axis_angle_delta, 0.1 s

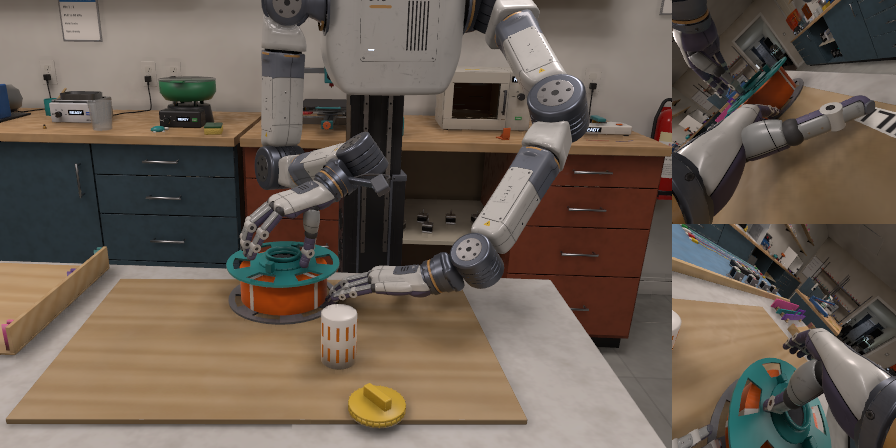R 435 -258 915, 11 -33 -94, 36 -86 35, 88, tips 15 -5 124, 21 98 126, 4 98 126, -13 98 122, -27 95 107. L 425 -98 787, -15 -38 -91, 35 84 -41, 95, tips 120 -12 55, 22 -120 118, 4 -125 121, -14 -120 117, -34 -118 92. Base. Camera 1322 -275 1280, -94 12 -33, 12 99 1

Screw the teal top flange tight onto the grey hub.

right position: 1.6 -3.0 0.1; rotation: -0.28 -0.33 0.90 8.3; gripper: 8.7; thumb: 0.0 0.1 0.0; index: 0.0 0.0 0.0; middle: 0.0 0.0 0.0; ring: 0.0 0.0 0.0; little: -0.1 0.3 -0.2
left position: 0.0 0.2 -1.0; rotation: 0.97 -0.23 0.02 2.3; gripper: 7.9; thumb: 0.0 0.0 0.0; index: 0.1 1.3 0.6; middle: -0.1 1.3 0.5; ring: 0.0 0.0 0.0
